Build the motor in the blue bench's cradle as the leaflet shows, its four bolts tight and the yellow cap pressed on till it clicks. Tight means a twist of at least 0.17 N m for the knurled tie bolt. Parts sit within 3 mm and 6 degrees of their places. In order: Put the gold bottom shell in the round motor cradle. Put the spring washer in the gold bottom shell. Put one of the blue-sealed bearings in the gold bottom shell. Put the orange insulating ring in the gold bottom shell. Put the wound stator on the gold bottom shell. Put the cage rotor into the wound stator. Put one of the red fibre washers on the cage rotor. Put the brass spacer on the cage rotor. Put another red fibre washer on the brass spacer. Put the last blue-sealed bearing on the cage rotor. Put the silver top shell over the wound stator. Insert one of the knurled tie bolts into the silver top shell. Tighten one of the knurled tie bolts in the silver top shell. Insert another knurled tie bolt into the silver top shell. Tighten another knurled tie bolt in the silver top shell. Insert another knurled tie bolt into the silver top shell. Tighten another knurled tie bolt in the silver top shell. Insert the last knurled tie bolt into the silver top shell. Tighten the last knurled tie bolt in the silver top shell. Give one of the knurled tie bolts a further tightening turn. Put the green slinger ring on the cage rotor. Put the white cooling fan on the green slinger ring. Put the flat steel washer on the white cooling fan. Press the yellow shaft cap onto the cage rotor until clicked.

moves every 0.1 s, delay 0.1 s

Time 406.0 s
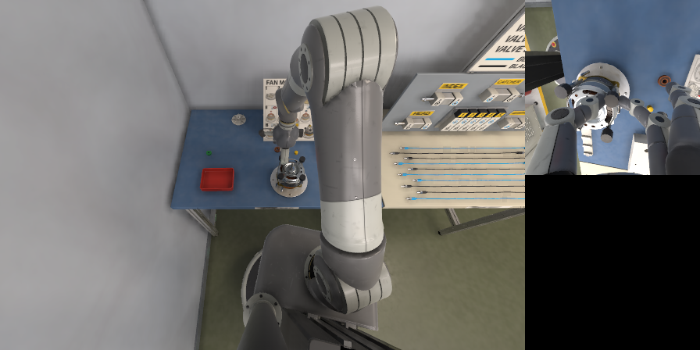C562 R523685372500599486501514599018t500477676i530597675m500518677r470595677e527542316

Rt500499500m500501500
Rt500498500m500502500
Rt500497499m500503499
Rt500495500i500508496m500506500r500509496
Rt500496499i500516491m500506500r500517491
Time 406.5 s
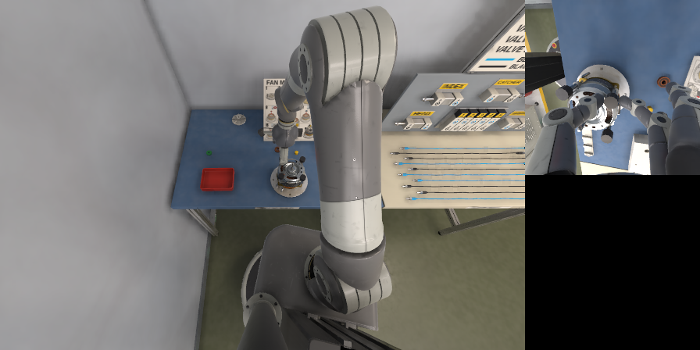C562 R522684372499599486501514599025t500473676i530597675m500521677r470595676e528542316

Rt500498500i500518489r500517490
Ri500515489r500514490
Ri500512490r500512491
R500497499i500509493m500501501r500511491
R500492499r500508493
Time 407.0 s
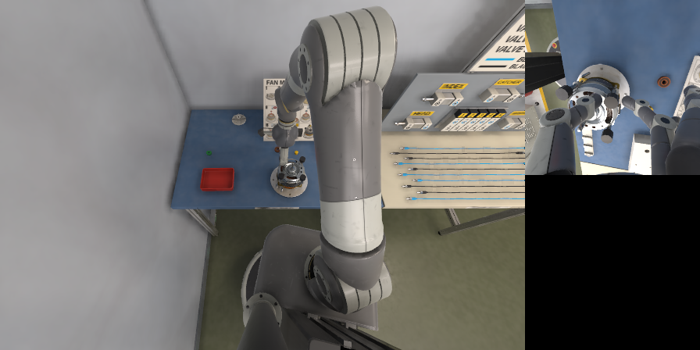C562 R522684372500599486501514599033t500470676i530620660m500527678r470618662e527542316

R501488500r500505496
R501487500
R500490500i500500499
hold
Ri500502498
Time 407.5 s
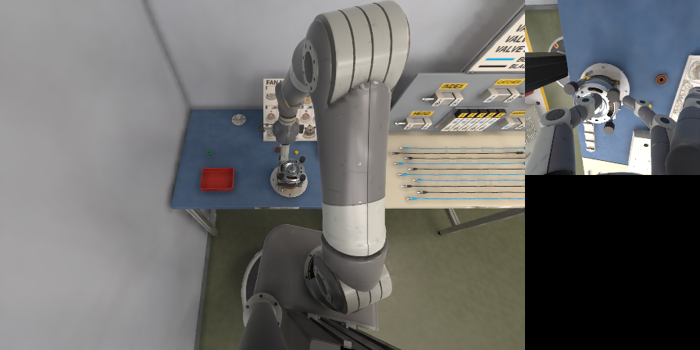C562 R522679372499599486501514599034t500470676i530624658m500528678r470625657e528539313

Ri500503497
Ri500503497
Ri500505496
Ri500503497
R500501500
Ri500504496
hold
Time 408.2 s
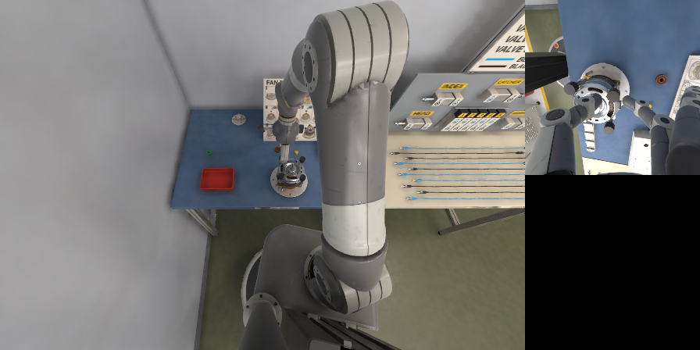C562 R522679372500599486501514599034t500470676i530620661m500528678r470625657e528539313

R500500500i500505496
Ri500505496
R501499501t500501500
R505496506500496500500i500501499
R511492511500490500500i500501499
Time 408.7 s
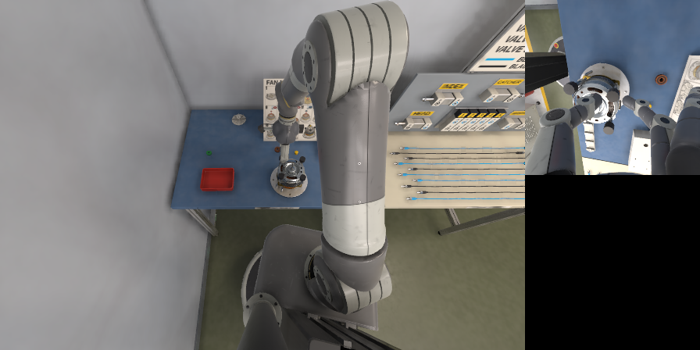C562 R523679372500599486501514599034t500470676i530624658m500528678r470625657e528540313

R518492514500485500500
R525493515500481500500
R530496508500478500500
R531498498500477500500
R527500487500478500500
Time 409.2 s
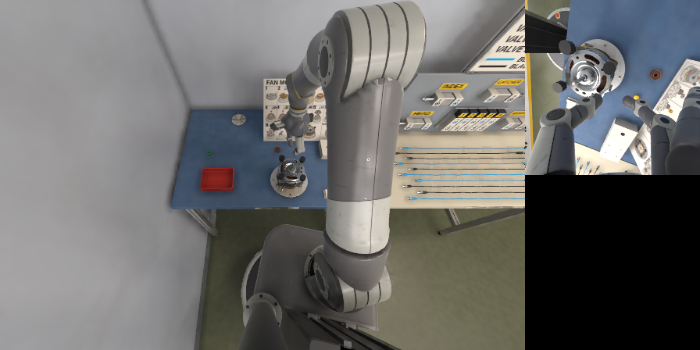C562 R535676378504599487467514593033t500471676i530623658m500528678r470625657e534540315

R522501481500481499500
R514503482500486499500
R508503487500491500500
R504502493500495500500
hold
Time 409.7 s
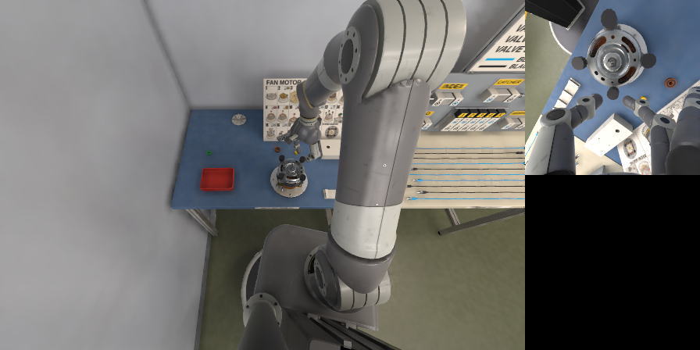C562 R544677370508599489442514581033t500471676i530623658m500528678r470625657e539536310

hold
hold
hold
hold
hold
R500506501t500502500i500501499m500496499e495503504
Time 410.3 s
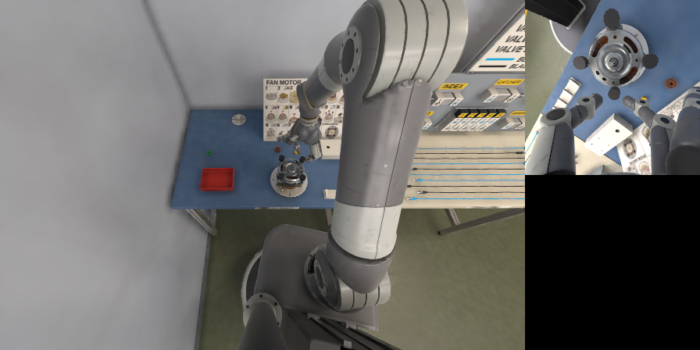C562 R544677370508599489442514580033t500471676i530623658m500528678r470625657e539536310

R500512501t500505499i500499501m500491498r500497502
R499514501t500502499i500501499m500497499r500499500
R500513500t500500501i500502498m500501500r500501499
R501511500t500499501m500504501
R500509499i500503497
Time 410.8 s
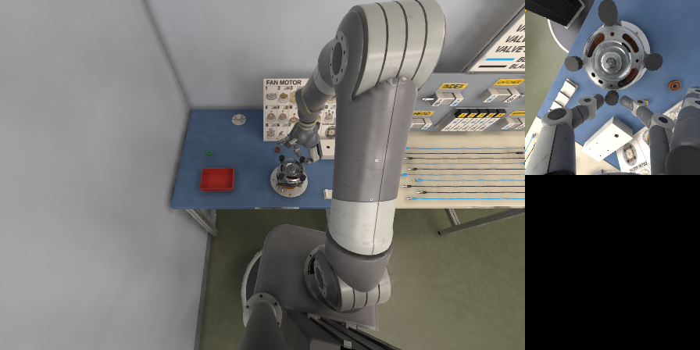C562 R544682370508599488442514580026t500473675i530622659m500523677r470623658e538539314

R499505500
R500501500
hold
hold
R500500499505488505500
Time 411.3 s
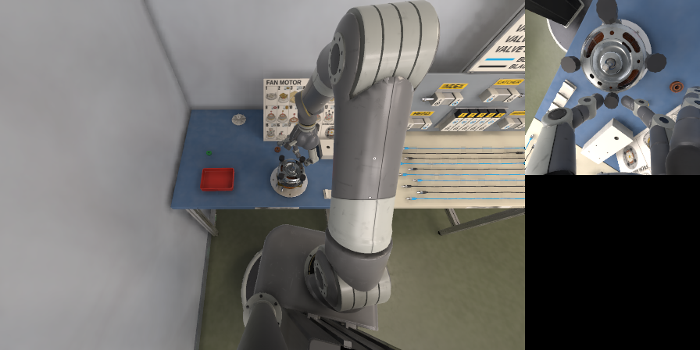C562 R544685370508599489442514580029t500473676i530622659m500525678r470625657e537540315

R501499498511476510500
R503498497512473512500
R503499498509473511500
R502500499506474511500
R502500500505472510500
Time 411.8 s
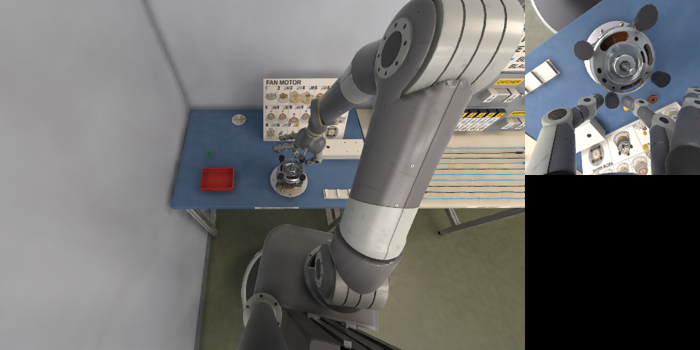C562 R544684370492600504413491548030t500472676i530622659m500526678r470625657e551535310

R502500500502465506500
R501500500500458502500
R499500501500455501500
R499500501500461501500
R501500500500479500500
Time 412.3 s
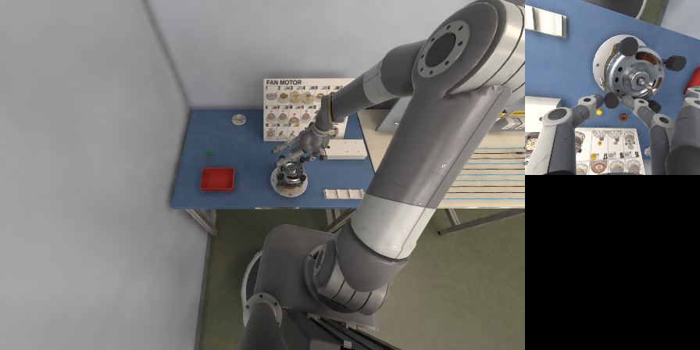C562 R544684369483599496404483477030t500472676i530622659m500526678r470625657e566538310

hold
R499500500500500500500
hold
hold
Rt500505499i500503497m500495500
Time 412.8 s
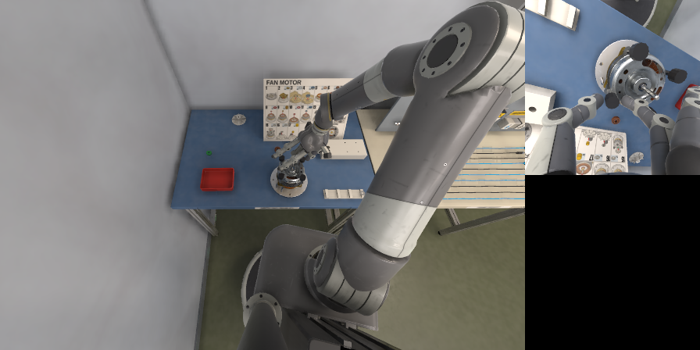C562 R544684370484599494407483467030t500472676i530622659m500526678r470625657e568540312

R500500500500501500500
R500500500m500495500
R500500500500501500500t500503499i500502498m500497499r500498501
R500500500500501500500t500505498i500498501m500494497r500494505
R500500500500501500500i500495504r500493506
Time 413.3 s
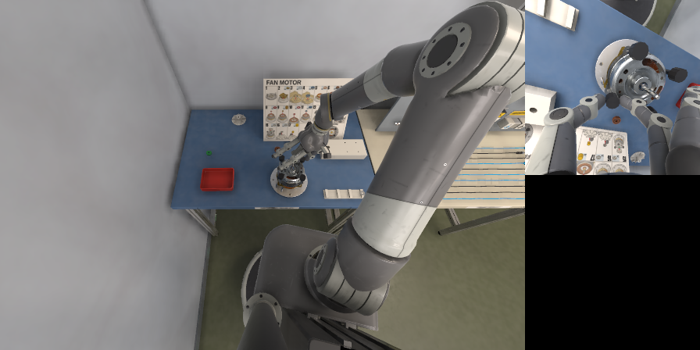C562 R544684370484599495407483468022t500476676i530621661m500521678r470623658e568540312

R500500500500501500500t500506499i500494504m500494498r500492506
R500499500500504500500t500505499i500497502r500492506
R500499499500518500500i500499501r500492506
R499499499500534500500m500493498r500492505
R499499499500542500500i500502498r500492505
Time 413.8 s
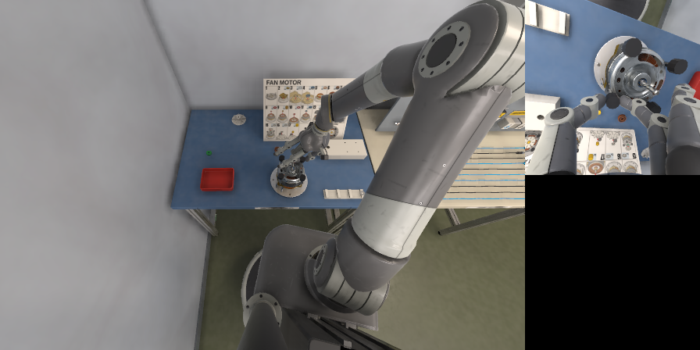C562 R544684370483599498402483488021t500477676i530609669m500521678r470612667e567539311

R499500499500542499500r500493504
R499500500498536496500m500494498r500493504
R498500500496530492500
R498500501494526490500
R497500501492526489500
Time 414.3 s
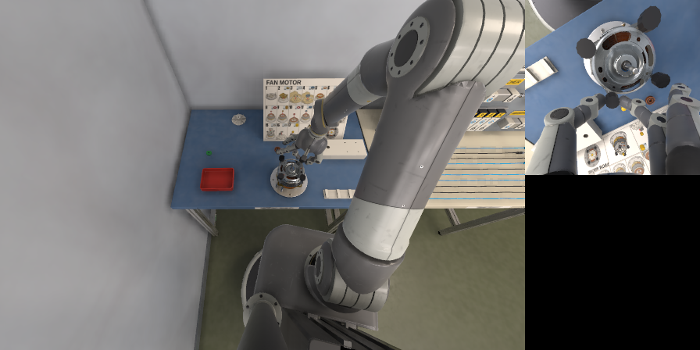C562 R544685370493600504416492554020t500476676i530605672m500520677r470601673e555535309

R498501502489527488500
R498501503489524489500
R499501502493513493500
Rt500506498i500506496m500496499
hold
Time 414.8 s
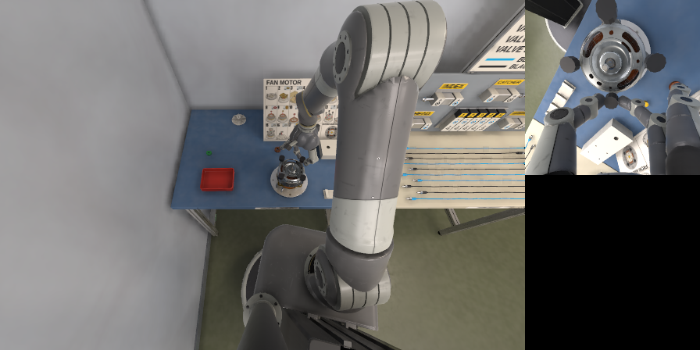C562 R544685370507599489442513580021t500475676i530605672m500519677r470601674e539539315

R500500500500500499500
hold
hold
Rt500509497m500494499r500501499
R500500500499501500500t500515495i500504497m500484495r500502499
Rt500522491m500474489r500501500
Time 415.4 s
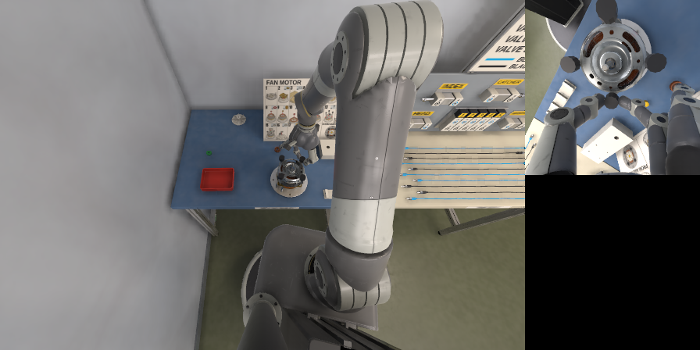C562 R544685370508599489442514580021t500476676i530608670m500520677r470601673e538540315

R500500500500501500500t500522490i500502499m500473488r500497501
R500500500500501500500t500523490i500501499m500473488r500495503
R500499500500504500500r500495502
R500499501500517500500i500499500r500496502
R500500501500531500500i500496503
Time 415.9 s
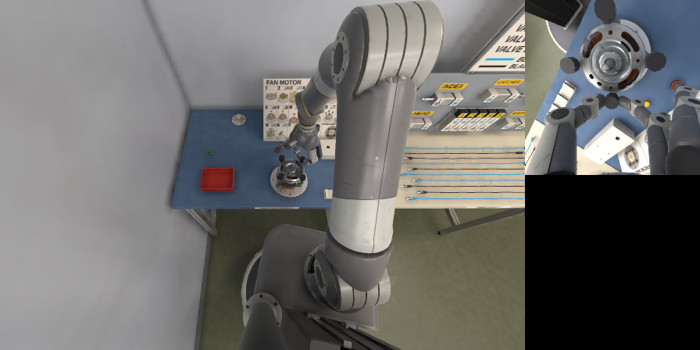C562 R544685370507599489445514582018t500477676i530609670m500519677r470598675e538540315

R501500501499538500500i500494504
R501499501499541500500
R501499501500541500500i500500499
R501500500500538500500i500501499r500499500
R500499501499524500500i500499500
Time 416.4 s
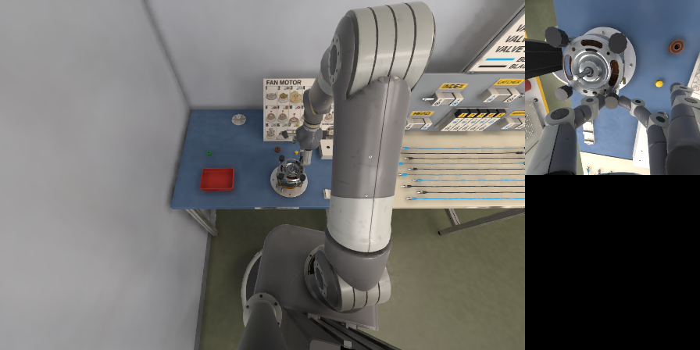C562 R545685370498599487510514599018t500477676i530603673m500519677r470595676e537541316

R500499501499509500500i500495502
hold
Ri500495502
Ri500495502
hold
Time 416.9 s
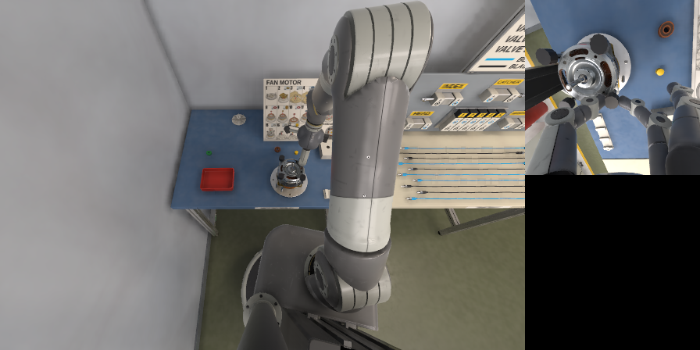C562 R545685370495599487530514594019t500477676i530598675m500519677r470594676e537541316

R499499501500504500500
R500500501500521500500
R501500501499536500500
R500499501499527500500
R499499502500510500500
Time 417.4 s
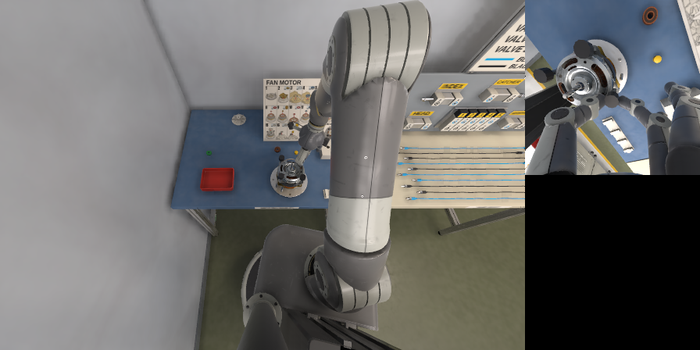C562 R545685370492599489559514580018t500477676i530595676m500518677r470594676e536541316

hold
hold
R499499502500515500500
R499499501500526500500
R499499501500519501500
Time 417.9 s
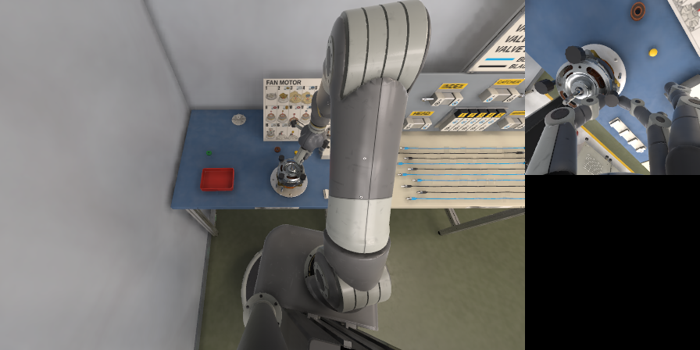C562 R545685370490599491572513568016t500478675i530595676m500518677r470594676e536540316

hold
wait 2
Rt500511496m500487496
Rt500499500m500499500
Rt500498500m500501500
Rt500498500m500503500
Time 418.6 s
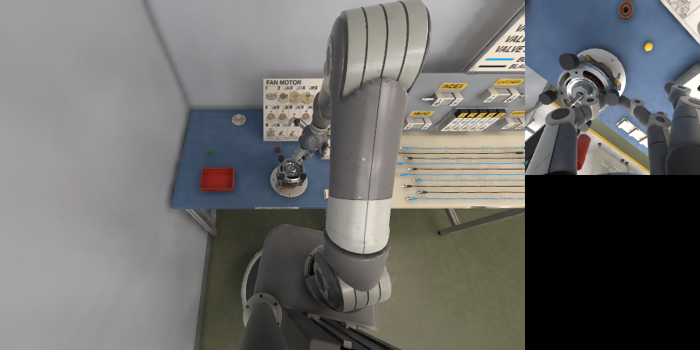C562 R545685370489599492579514560018t500477676i530595676m500519677r470594676e536540315

R499500501499500500500t500497500m500503500
Rt500495499i500508496m500506500r500509496
R500500500500500500500t500495500i500519490m500506501r500516491
Ri500520488r500517491
Ri500517488r500516490
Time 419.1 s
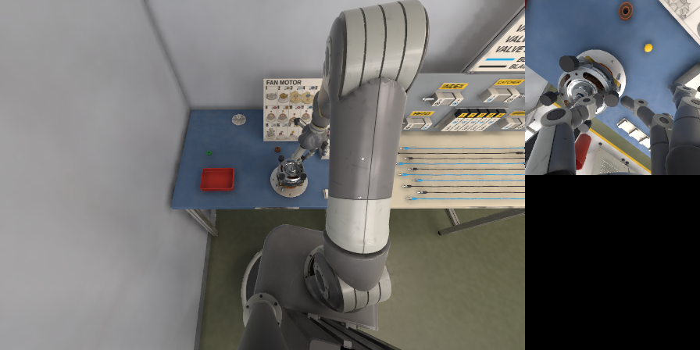C562 R545685370489599492579514560030t500471676i530608670m500525677r470605671e536540315

Ri500512491r500513491
R500498500i500509493m500501500r500511491
R500493500
R500488500r500505496
R500487500i500502498
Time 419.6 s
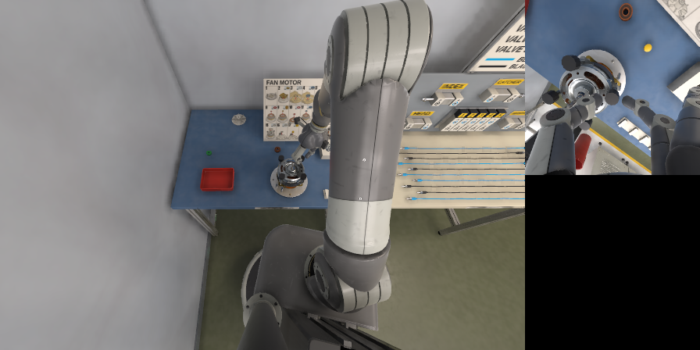C562 R545683370489599492579514560033t500471676i530623659m500527678r470623658e536539314

R500490500
hold
Ri500503497
hold
hold
R499492500500503499500
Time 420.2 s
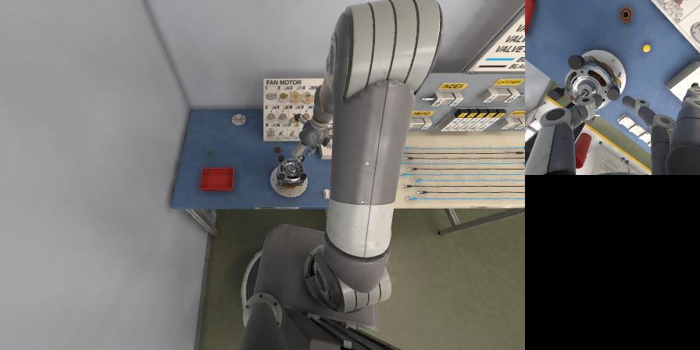C562 R545679370489599492579514560033t500471676i530622659m500527678r470625657e536537312

R496485500501507499500
R489486499501511498500
R484491499501514497500
R481497500501516497500
R482501499501516498500
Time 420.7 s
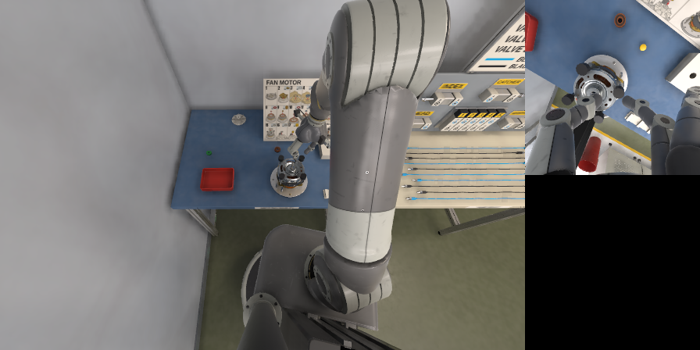C562 R541674370490599495588511547033t500471676i530622659m500527678r470625657e532534306

R487503499501512498500
R494504500501508498500
R498504500
R499502500500501500500
R500500500
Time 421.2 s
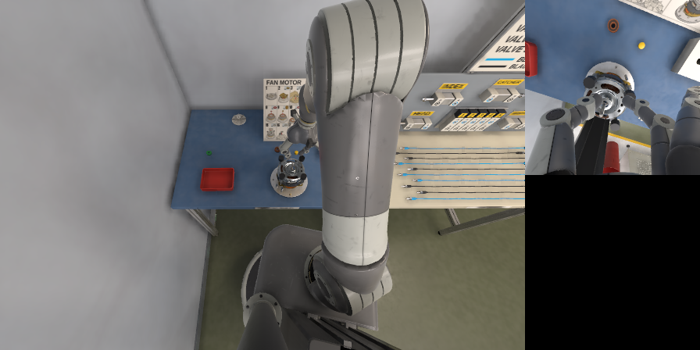C562 R535675370493600498596507528033t500470676i530622659m500527678r470625657e527534305

hold
Rm500501500
Rt500491503m500509503
Rt500470507m500529506
Rt500450503m500547503
Rt500448498m500547498
Rt500461494m500536494
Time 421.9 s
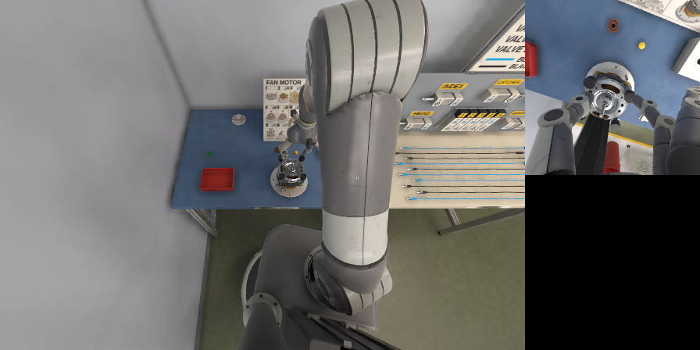C562 R535675370493600498596507528068t500454681i530622659m500546683r470625657e527534305

Rt500480494
Rt500491496
hold
R500499499500501500500t500502499i500503497m500496500
R499497494500506499500t500511500m500488500
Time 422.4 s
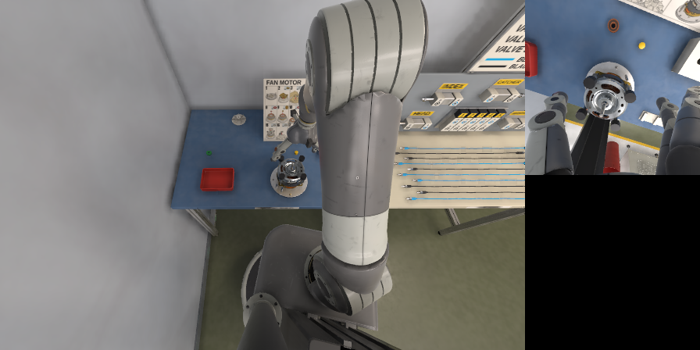C562 R535675370493600498596507528152t500409676i530622659m500590678r470625657e527534305

R498496488501512498500t500511500e490495487
R496500481501518496500i500503497m500497500e486495484
R495507477500521495500t500504501i500502498m500493502r500498501
R496513482500517496500t500498499i500503497m500497499r500499500
R498515489500511498500t500501499r500501499
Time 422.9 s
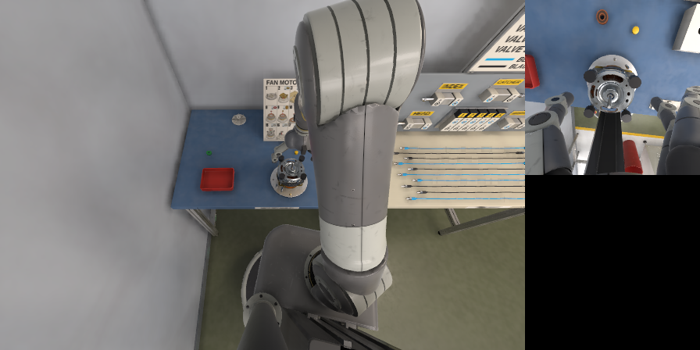C562 R534676362498600500600502503135t500420677i530621660m500579679r470624658e522532299

R500510495500505499500t500502499m500500499
Rt500508501i500503497m500490502r500498502
R500500500500500500500t500502500i500504496m500501500r500500501
Ri500505496
Rm500505499
